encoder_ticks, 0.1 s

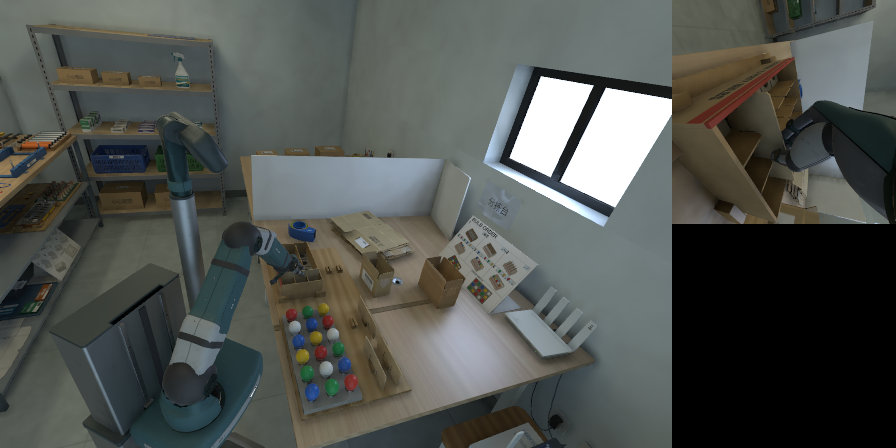R joints -94 41 100 -14 -47, 28 669 857, 41 43 -80, -64 76 8, 0, tips 15 39 124, 24 51 125, 6 52 125. Torso joints 559. Base. Camera 476 -338 1761, -26 82 -51, 93 35 10
978,2509,3190,1884,1509,0,15,39,124,24,51,125,6,52,125,559,0,0,2048

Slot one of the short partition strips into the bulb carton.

978,2517,3191,1876,1509,0,16,50,119,22,46,122,5,45,122,559,0,0,2048
